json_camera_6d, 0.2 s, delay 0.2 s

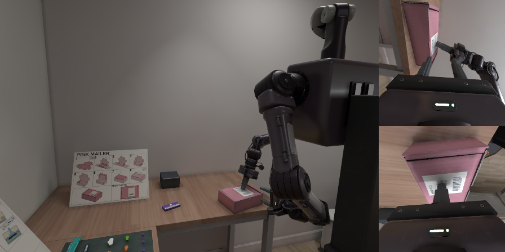R 313 360 1126, -32 95 -2, 46 14 -88, 0. L 371 345 973, -34 -1 94, -3 -100 -2, 50. Base. Camera 602, 2 -99 -15
{"right": {"position": [0.313, 0.360, 1.126], "rotation": [0.830, 0.288, 0.478, 0.458, 0.139, -0.878], "gripper": 0.000}, "left": {"position": [0.371, 0.345, 0.973], "rotation": [-0.941, 0.035, -0.336, -0.030, -0.999, -0.020], "gripper": 0.050}, "base": [0.000, 0.000, 0.000]}

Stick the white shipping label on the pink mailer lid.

{"right": {"position": [0.321, 0.357, 1.108], "rotation": [0.831, 0.287, 0.477, 0.457, 0.138, -0.879], "gripper": 0.000}, "left": {"position": [0.370, 0.345, 0.974], "rotation": [-0.941, 0.036, -0.337, -0.030, -0.999, -0.021], "gripper": 0.050}, "base": [0.000, 0.000, 0.000]}
